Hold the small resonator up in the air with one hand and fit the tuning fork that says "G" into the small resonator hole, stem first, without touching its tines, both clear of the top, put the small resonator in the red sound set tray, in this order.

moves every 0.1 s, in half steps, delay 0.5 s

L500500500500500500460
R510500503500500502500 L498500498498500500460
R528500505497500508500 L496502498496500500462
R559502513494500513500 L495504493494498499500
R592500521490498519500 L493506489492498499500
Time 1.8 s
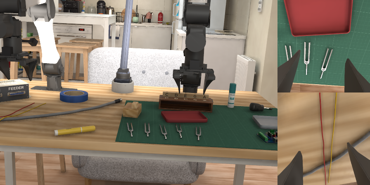C514 R399564546501600502599499486075 L545565527499600501599501487075

R616498525486498520500 L490508485488498499500
R624498528481500522500 L484510478484498498500
R625500530479502522500 L483514474480496500500
R629502533478502520500 L483516470478496499500
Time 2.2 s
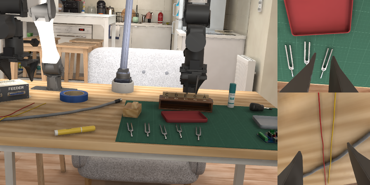C514 R401564547499600502599501486075 L545565526499600500599501487026

R631504533476500517500 L485518470478494499500
R633510533474498515500 L484518468478494499500
R637508532471498511500 L482518468478494501500
R640502528467500506500 L480518467478496501500
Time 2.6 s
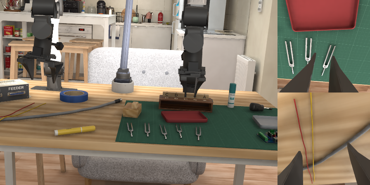C514 R418565550489599495599511487075 L543567524500600495599500488026

R642502526466500502500 L481518470478496501500
R642504522466498500500 L481516470478496501500
R642506522464498496500 L483520470480494502500
R644504524465498492500 L485528470484496502500
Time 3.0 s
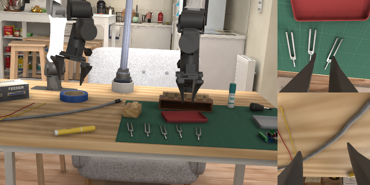C514 R443566556478596481597519485075 L541571518500598483600498491026

R644504526465496488500 L487530472488496503500
R644504526466496484500 L489530475490496501500
R626518520465496486500 L489528475492498501500
R600540507467496488500 L491528475496498500500
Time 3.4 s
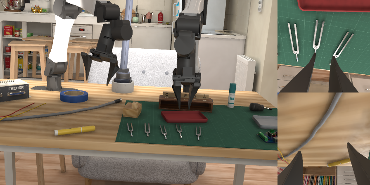C514 R463566560477591465597518483075 L538575514500596473600498493026

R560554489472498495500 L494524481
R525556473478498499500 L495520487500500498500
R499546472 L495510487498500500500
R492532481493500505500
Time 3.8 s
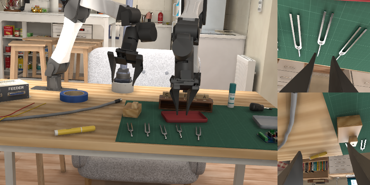C514 R489567565484582445598507482075 L535578508499593463600500496026

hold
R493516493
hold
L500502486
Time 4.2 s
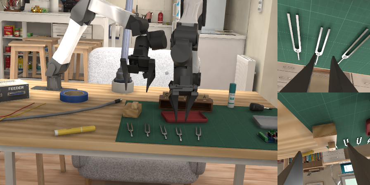C514 R499574563488573433598500483075 L535582506499593463600500496026

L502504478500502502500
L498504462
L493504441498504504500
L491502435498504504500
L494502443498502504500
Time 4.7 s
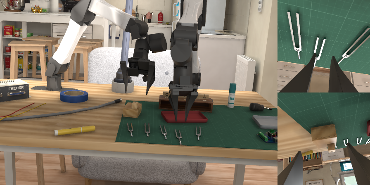C514 R499575562488572431599499483075 L535582505499593463600500496026

L498504464
hold
hold
hold
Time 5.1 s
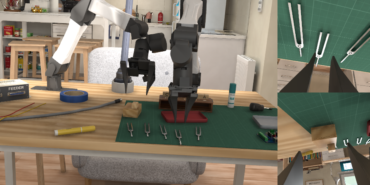C514 R499575562488572431599499483075 L534582500497592462600501495026

R493516495 L500506496
R491524487502502504500 L501510490
R491534477504504502500 L500516480
R486542462504506500500 L500528468
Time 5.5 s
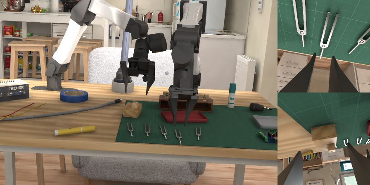C514 R499575562488572431599499483075 L533582493496592460600502494026

R483548452504506498500 L497536459
R484554448 L498546466
R486556450502502500500 L501548478
R488552460 L503542488
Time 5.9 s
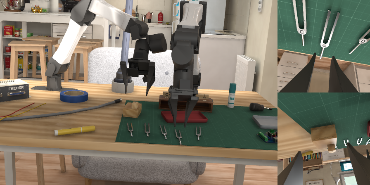C514 R499576562488572432598500483075 L533582492496592460600502494026

R489544471 L501530490
hold
hold
R496518498
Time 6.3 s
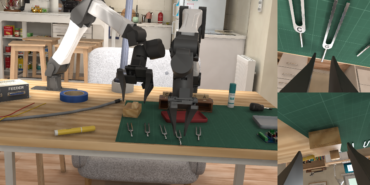C514 R497582553487573433598498479075 L533588487496592461600502494026

R494518499504500502460 L501524494500502502474
R496518500504500502460
R496516500502500502460
R494516501504500504460
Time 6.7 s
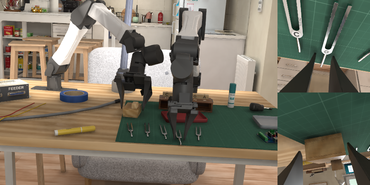C514 R496587549487573432598498479075 L533590486496592461600502494026

R494516501504500504490
R494516501504500502490
R494516501504500502490
hold
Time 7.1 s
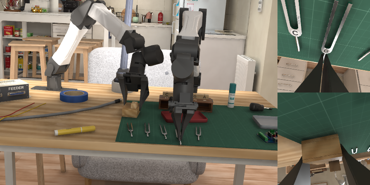C514 R496587548487573432598498479052 L533590486496592460600502494003

hold
L502526500
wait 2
R498494500502500502500 L500506498500500500500
R500474500500498500500 L498488496498500502500
R500456500502494500500 L494476499
R500442498500488500500 L485462506500500504500
R500438498500476502500 L484448518503498506500
R498442498500468502500 L478434530505498509500
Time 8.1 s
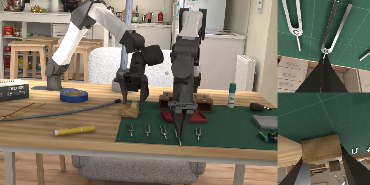C514 R496587548487573432598498479051 L533590485495592460600503493003

R494452499500460504500 L474432549509498511500
R489466505499458508500 L472440567513496514500
R487474507499456510500 L473448579517496514500
R487478505497454510500 L474456590520496514500
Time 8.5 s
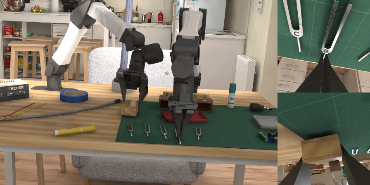C514 R495584550487574434599502483051 L532589487495592462600503494003

R488476503495454509500 L475462596522496515500
R488472503493454509500 L473462598522496517500
R490470503489454509500 L473460598522496517500
R492470501487456507500 L471458597522494517500
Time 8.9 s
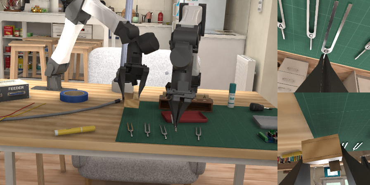C514 R494578550498574433600506503051 L529582494491594468600508496003

R492472501487456509500 L471456597522494517500
R492472501485456508500 L473456598522496515500
R492472503483456508500 L475456596522496515500
R490472503481456508500 L475456596522496515500
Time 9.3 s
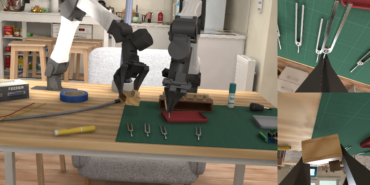C514 R492576552511575434593515532051 L525575510483596480598518500003

R492472503479458508500 L475458596522494517500
R492472503479458508500 L473458596522494517500
R492472503477460507500 L473460598522496517500
R492472503475460507500 L473460596522496517500
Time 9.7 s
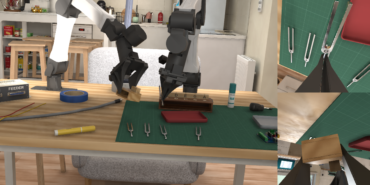C514 R490574553523572434581523554051 L520569525475596492596526506003

R492472503473460507500 L473460596524496517500
R492472503473460507500 L473460596524494515500
R492472503471462509500 L473460596524494515500
R492472503469462509500 L473460598522494515500
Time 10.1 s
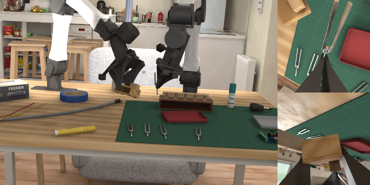C514 R488572554534568435565533568051 L517563538467595501594532511003

R492472503467464508500 L475460594522496517500
R492472503467464506500 L474462590522496517500
R492472503467466506500 L469470575519496514500
R492474503467468504500 L461480560515498512500
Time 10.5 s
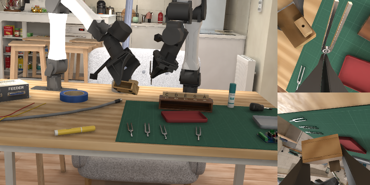C514 R486569556546562436542547577051 L512557555458590514590539519003

R494476501472476503500 L457494541513498508500
R496478500480484502500 L457502525509498505500
R498480498486490498500 L465502510
L470496503502500504500
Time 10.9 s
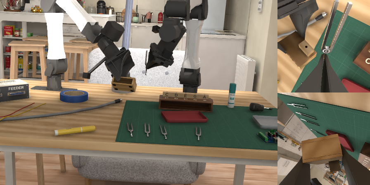C514 R484566557556555438522562575051 L508551569450584522586544526003

L480496500
hold
hold
hold
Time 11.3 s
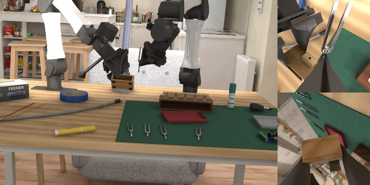C514 R483565558562550439509572569051 L501550575447580527584545530003

L488502499
L484508500502500502500
L478516498502502502500
L474522499504502502500
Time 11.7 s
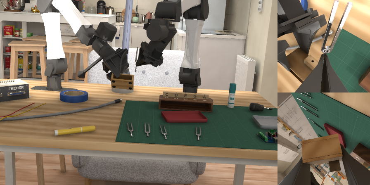C514 R483565558563550440508573568051 L499550575447580527584545530003

L474524499504502502500
L480518500504502502500
L486510500
L492506503
hold
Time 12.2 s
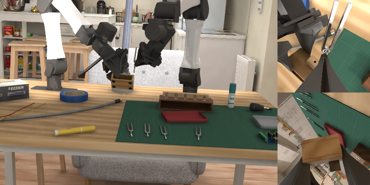C514 R483565558563550440508573568051 L497551575446580527584546529003

hold
L495502493500500504500
L494502485
L491502487500500504500
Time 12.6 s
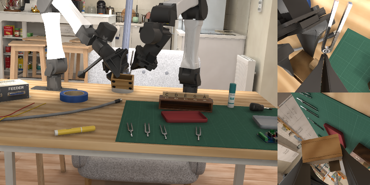C514 R483565558563550440508573568051 L494553574446580527584547528003

L487500492
L485496492500500504500
L485496492
L485498492
L487500492
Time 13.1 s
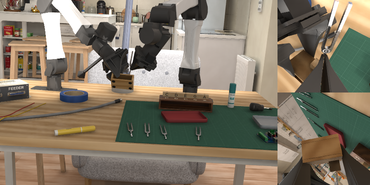C514 R483565558563550440508573568051 L494554573446580527583548528003

hold
hold
L489496493
hold
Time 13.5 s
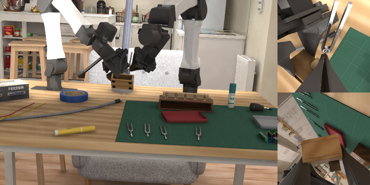C514 R483565558563550440508573568051 L493555573446579527584547528003

L489496493498500504509
L493500487496500504500
L496506479494500501509
L497508475
L497508477
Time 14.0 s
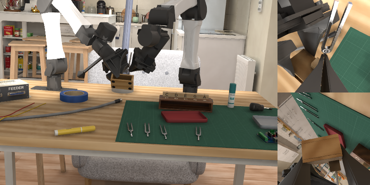C514 R483565558562550440508573568051 L493555572446580528584547528003

L497510477496498502500
L497510477
L497508477494498501500
L496510479494498501509
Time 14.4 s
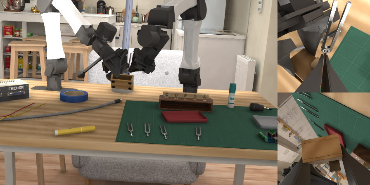C514 R483565558562550440508573568051 L493556571446580527584547528004

hold
hold
hold
hold
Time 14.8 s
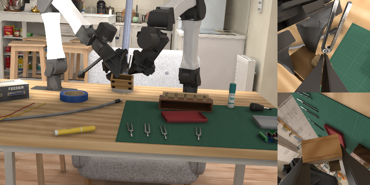C514 R483565558562550440508573568051 L493557570446580527584547528004

hold
L496510479494498501514
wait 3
L507498491
L515486490
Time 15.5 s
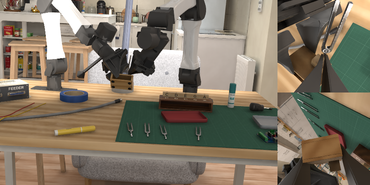C514 R483565558562550439508573568051 L492557569446580526584547528008

L530470487496500500500
L545454479494502499500
L560450467486502500512
L572458454474504501500
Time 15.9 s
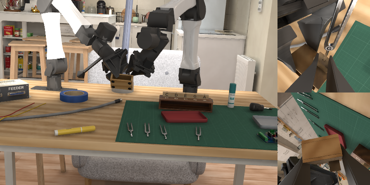C514 R483565558562550439508573568051 L492558568445580525583548528018

R511484493498498496500 L581472443464508500500
R521488490505498494500 L586484431456510499500
R538490482515496496500 L591490424452512497500
R558488470523494495500 L597494423450512494500
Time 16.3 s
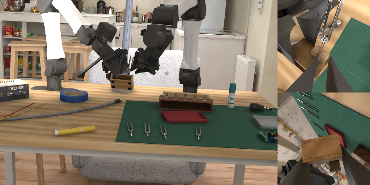C514 R483565558562550439508573568051 L497554566446580525583548527020

R573486464531492493500 L601496425451512490500
R579486463535492492500 L605500423451512486500
R581490461539492492500 L605500423454512483500
R581496461543494495500 L606498421454512481500
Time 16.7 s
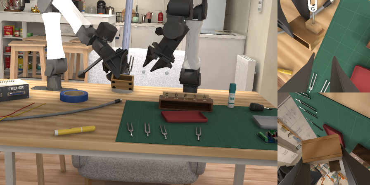C514 R483565558562551441507572569051 L508550558446583513584552516030

R581500461543494495500 L606494421456512479500
R579502461543496495500 L608494422457510475500
R579506459543496493500 L610496418461510471500
R579512459543496493500 L610500416463510470500
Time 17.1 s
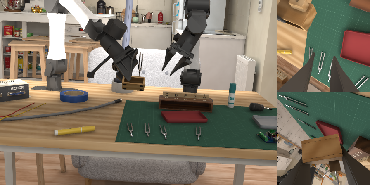C514 R495565554566560455505557582051 L527551544452587493587548494030

R579522461543494495500 L610500414465510468500
R576530466541494495500 L608496420468510466500
R566532471537494496500 L597492428472508467500
R547526479528496497500 L577492442477506473500
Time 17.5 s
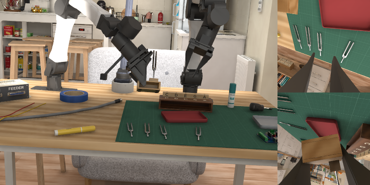C514 R506566549568568472502537593051 L542551534460588476591536480030

R530516487518498498500 L555496460486504480500
L533498476491502489500
R509500495504500496500
hold
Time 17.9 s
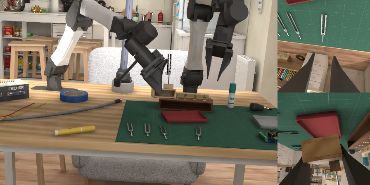C514 R519570543570571491499513599051 L560551521474588461594514469030

hold
R522506501505498494500
R540516507509496495500
R548530501511496495500
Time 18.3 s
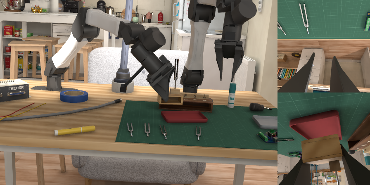C514 R525574541570572501498500600051 L570550515483587453594500465030

R552542502511496495500
R542550503506496499500
R528552503502496502500
R516542504
R510530501500498502500
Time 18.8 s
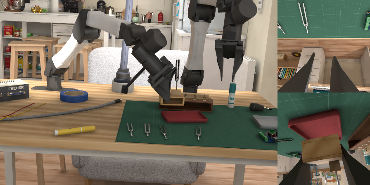C514 R527574541570571503497499600051 L570550514483586453594499465030

R510518499
hold
R506514503
hold
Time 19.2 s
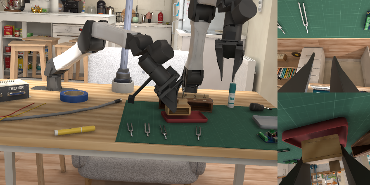C514 R533583541570571507495495600051 L570550514483586453594499465030

hold
R506516503500498502517
hold
hold
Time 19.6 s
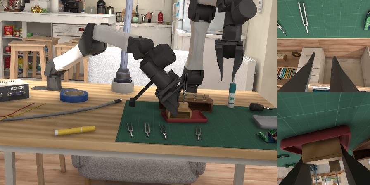C514 R534585540569572507495495600051 L570550514483586453594499465030

hold
R502508502500498500500
R494488497500498498500
R487464494498500496500
